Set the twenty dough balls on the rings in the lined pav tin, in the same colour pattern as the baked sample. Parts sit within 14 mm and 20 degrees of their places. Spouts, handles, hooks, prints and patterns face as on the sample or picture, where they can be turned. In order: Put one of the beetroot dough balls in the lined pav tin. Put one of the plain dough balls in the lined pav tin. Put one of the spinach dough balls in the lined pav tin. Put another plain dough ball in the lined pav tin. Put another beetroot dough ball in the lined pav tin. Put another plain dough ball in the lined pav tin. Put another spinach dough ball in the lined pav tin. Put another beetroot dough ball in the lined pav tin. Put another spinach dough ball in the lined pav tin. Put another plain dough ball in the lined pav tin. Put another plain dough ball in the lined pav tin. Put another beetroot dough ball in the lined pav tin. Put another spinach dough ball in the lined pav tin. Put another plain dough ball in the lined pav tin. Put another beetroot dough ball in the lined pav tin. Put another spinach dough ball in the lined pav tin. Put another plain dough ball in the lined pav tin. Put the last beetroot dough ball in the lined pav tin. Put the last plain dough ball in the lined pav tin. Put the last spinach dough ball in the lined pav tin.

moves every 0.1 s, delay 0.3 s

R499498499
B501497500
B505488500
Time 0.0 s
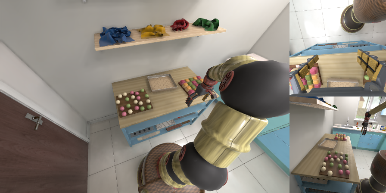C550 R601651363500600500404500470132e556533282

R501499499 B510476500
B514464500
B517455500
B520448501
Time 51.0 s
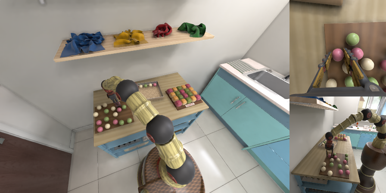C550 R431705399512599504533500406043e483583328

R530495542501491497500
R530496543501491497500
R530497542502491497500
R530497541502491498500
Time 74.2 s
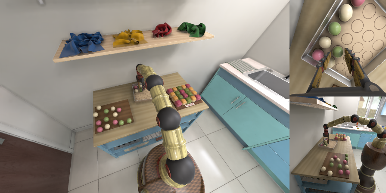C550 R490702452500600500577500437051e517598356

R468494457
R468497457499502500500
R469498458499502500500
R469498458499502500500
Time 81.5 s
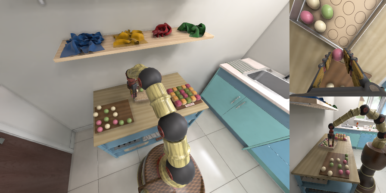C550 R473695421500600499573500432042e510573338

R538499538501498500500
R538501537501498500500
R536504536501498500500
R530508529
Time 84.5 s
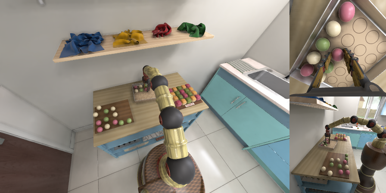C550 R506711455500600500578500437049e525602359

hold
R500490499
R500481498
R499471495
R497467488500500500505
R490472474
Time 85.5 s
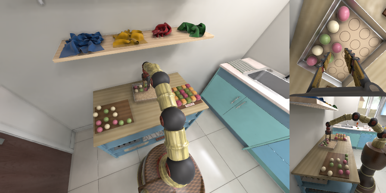C551 R504698450500600500577500437050e524589353

R481499451
R481498450
R482498450
R482498451
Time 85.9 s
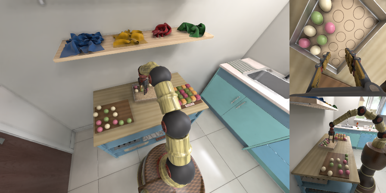C550 R496695430500600501577500437055e521573341

R481498451
R481498451
R482498451
R482498451
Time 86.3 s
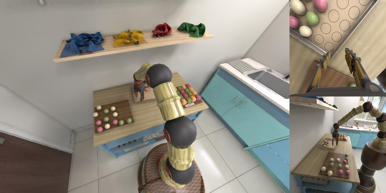C550 R487696408500600501578500437055e517563329

R482498451
R481498451
R481499451
R481500451
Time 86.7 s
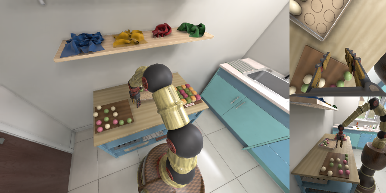C550 R479695387500600501578500437055e514556317

R482501453
R486503461
R490504471
R495504484
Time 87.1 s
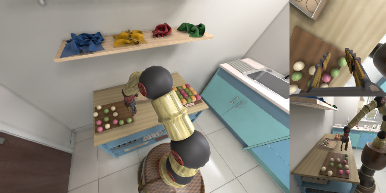C550 R470696366500600501578500437055e511551306

R499503494
hold
hold
hold
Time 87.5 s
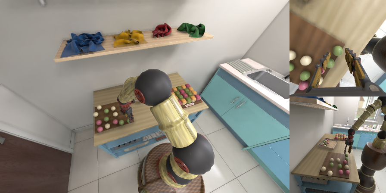C550 R465698353500600500578500437055e509549301

hold
R501498499
hold
hold
hold
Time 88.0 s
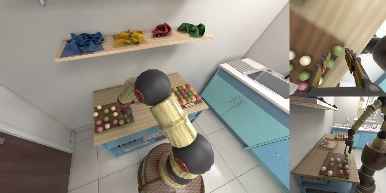C550 R465698353500600500578500437055e509550301

R502507500
R502516500
R501520499
R501518500
R502513498
R502506499
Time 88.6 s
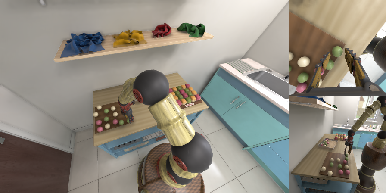C550 R465702353500600499578500437055e507552303

R501501499
hold
R501498499500500500489
hold
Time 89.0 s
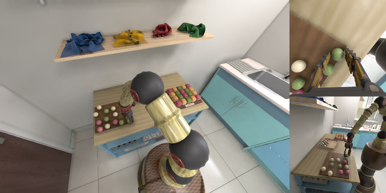C550 R465709353500600500578500437055e505555305

hold
hold
hold
hold
R501499500500500500497
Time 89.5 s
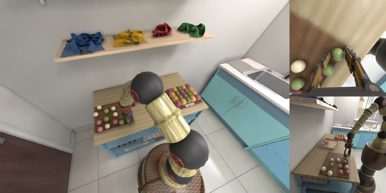C550 R465709353500600500578500437054e505555306

hold
Re494498505
hold
hold
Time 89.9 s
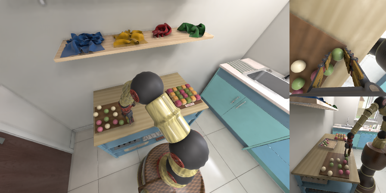C550 R465709353500600499578500437044e505555306

hold
hold
hold
hold
R502491499
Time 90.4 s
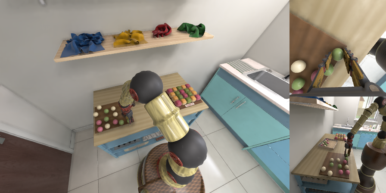C550 R465709353500600499578500437042e504555306

R502482500
R503472504
R507470510
R515476524
R521486538
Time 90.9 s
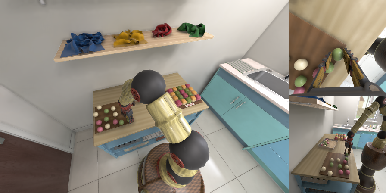C550 R465704353500600500578500437042e506553304

R524494545
R525497546
R526497544
R526498543
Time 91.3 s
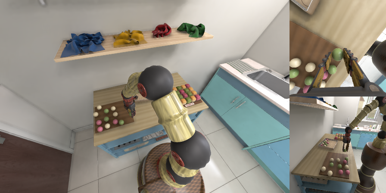C550 R472696366500600499578500437042e511550306

R526498544
R525498545
R525499545
R525499545
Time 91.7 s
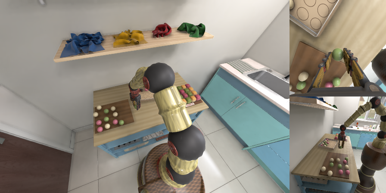C550 R482695385500600499578499437042e515554316

R525499544
R526498544
R526498544
R525498544
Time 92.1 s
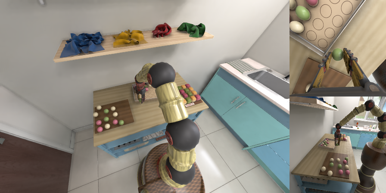C550 R493695405500600499578499437042e519560327

R525499544
R525499545
R525499545
R525499544
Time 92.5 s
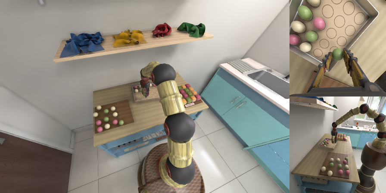C550 R504695425500600499578499437042e524568338

R525502544
R523504542
R519508533
R513510523
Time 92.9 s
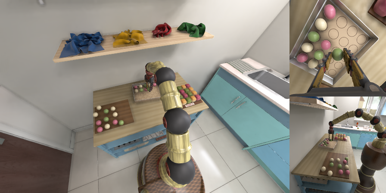C550 R514696445500600499578499437042e529581349

R507507511502500500500
R501502503
R499499499
hold
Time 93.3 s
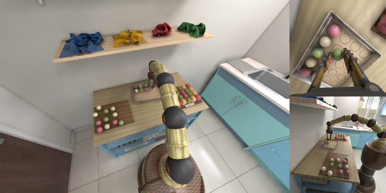C551 R522700458500600499577499437042e532596358

hold
hold
hold
hold
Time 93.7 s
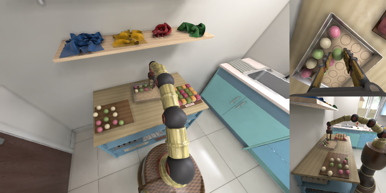C550 R522701459500600500578500437042e533597359

R499497497
hold
hold
hold
R499506498
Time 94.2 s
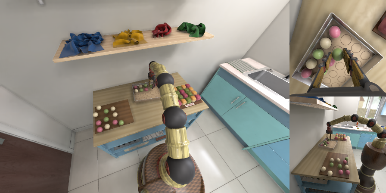C550 R522701459500600500578500437042e533597359

R499514499
R499519498
R500517499
R500512498
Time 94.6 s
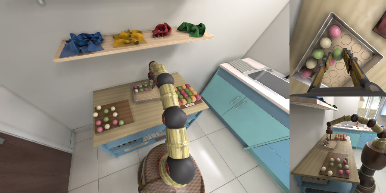C550 R521702459500600500578500437042e533597359

R500506498500500500509
hold
hold
hold
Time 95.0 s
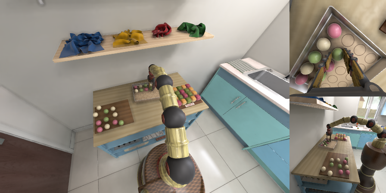C550 R521710458500600500578500437042e532602361

hold
hold
hold
hold
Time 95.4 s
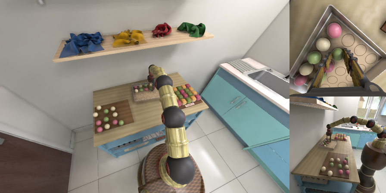C550 R521711459500600500578500437044e532603361

R500490498
R500481498
R496470496501502500500
R491467492500504500505
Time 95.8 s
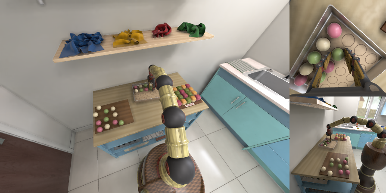C550 R521711459500600500578500437051e532603361

R477472482500508500500
R464483473500512500500
R457490468500513500500
R456494467499513500500
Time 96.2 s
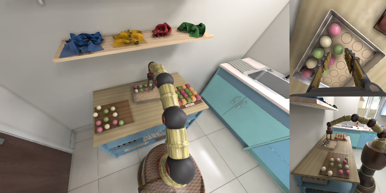C550 R519700457500600500576500435051e531595358

R457497468499513500500
R458499468499513500500
R458498468499514500500
R458498468500514500500
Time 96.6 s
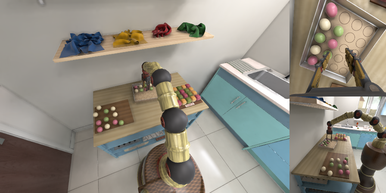C550 R502695445500600500562500422056e523583350

R458497468500513500500
R458498467500513501500
R458498468499513501500
R458498469499513501500
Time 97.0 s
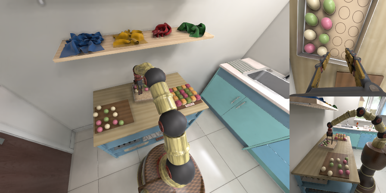C550 R483695431501600500544500410056e514577343

R459499468499513500500
R459498468500513500500
R458498468500513501500
R458498468500513501500
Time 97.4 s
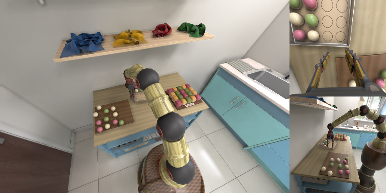C550 R464695418500600500525500403056e505573336

R458498469500513501500
R458498469499513500500
R459499468499513500500
R460501469500513501500
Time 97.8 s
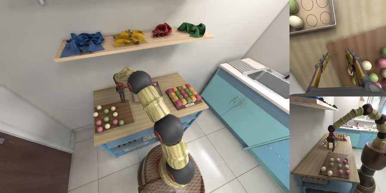C550 R446695404500600500505500400056e496572329

R467503474500511501500
R476504481500508501500
R488503489499504501500
R496502496
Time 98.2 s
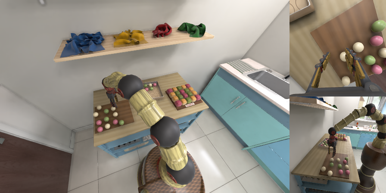C550 R427696390501600500485500401056e487573323

R500500499
hold
hold
hold
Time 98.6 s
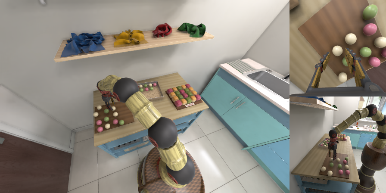C550 R420698385500600500478500403056e484574321

hold
hold
R503498500
R503498501
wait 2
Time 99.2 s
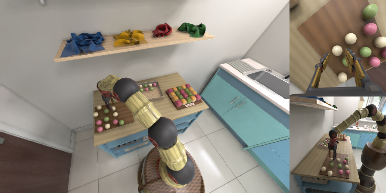C550 R420698385500600499478499402056e483575321

hold
R502506499
R503514498
R502519498
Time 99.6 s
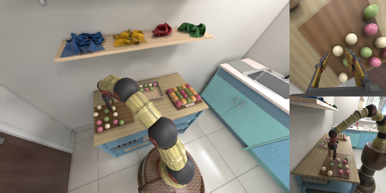C550 R420698386500600499478499402056e484575321

R501518499
R502513499
R502505499
R502500499
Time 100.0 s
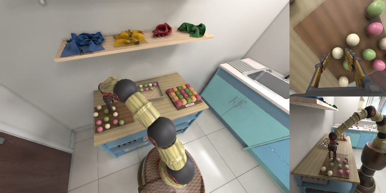C550 R420705385500600499478499402056e482577322

hold
R501498499501500500489
hold
hold
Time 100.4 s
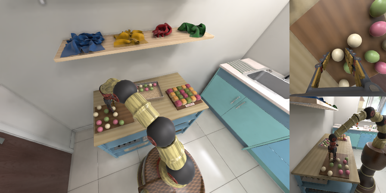C550 R421708385500600499478499402056e482579323

hold
hold
hold
hold
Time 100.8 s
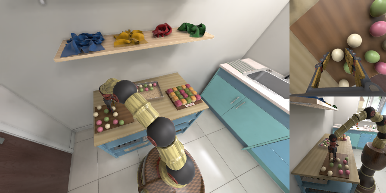C550 R421708385500600500478500402056e482579323

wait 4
R501498500500500500497
hold
hold
hold
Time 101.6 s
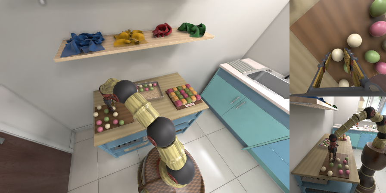C550 R421708385500600500478500402045e482579323

hold
hold
hold
hold
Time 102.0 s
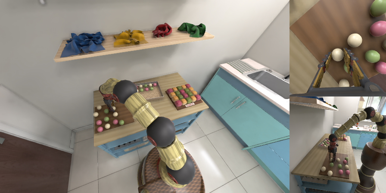C550 R420708386500600500478500402044e482579323

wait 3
R502490499
R503481499
R506472503500501500500
R514470507
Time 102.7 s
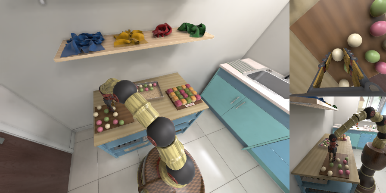C550 R421708385500600500478500402043e482579323

R528477517500501500500
R540487525500502500500
R546494529499502500500
R546496530500502500500
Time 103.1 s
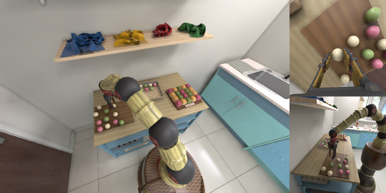C550 R425697388500600500477500403043e485574322

R546498528500502500500
R546498527500502500500
R546498528500502500500
R547498529501502499500
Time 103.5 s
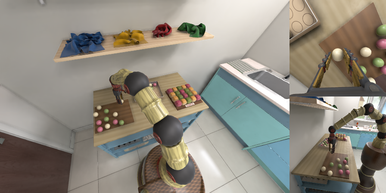C550 R444695401500600500474500403042e495571327

R547498529501502499500
R546498529501503500500
R546498529
R546498529500502499500
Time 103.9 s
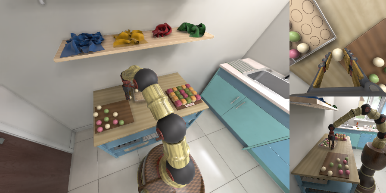C550 R464695414500600499471499404042e504571333

R546498529500502499500
R546498529501502500500
R546498528501502500500
R546498528501502500500
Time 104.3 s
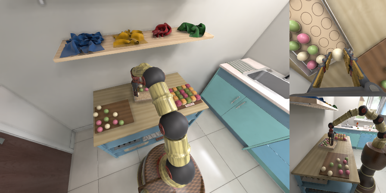C550 R483695427500600499468499405042e513574340

R546498529501502499500
R546498528500503499500
R546499529
R546500528501502500500
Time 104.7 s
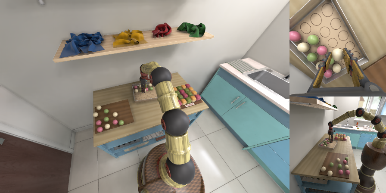C550 R503695440499600500465500406042e523579346

R545501528501502500500
R543503527501502500500
R535507522501502499500
R525510515
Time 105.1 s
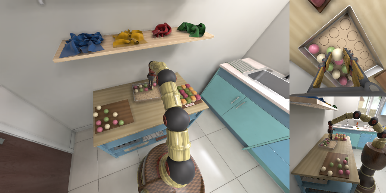C550 R523696452500600499462499408042e532587354

R513507507
R504503501501501500500
hold
hold
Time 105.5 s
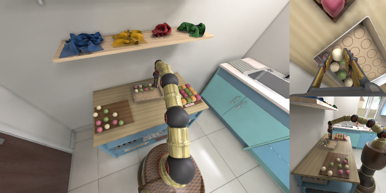C551 R536700461500600499460499408042e539599360

hold
hold
hold
hold
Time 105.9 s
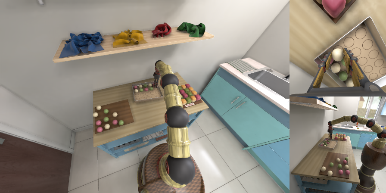C550 R537701462500600500459500409042e541600361

R498498497
R497498496
hold
R499497498
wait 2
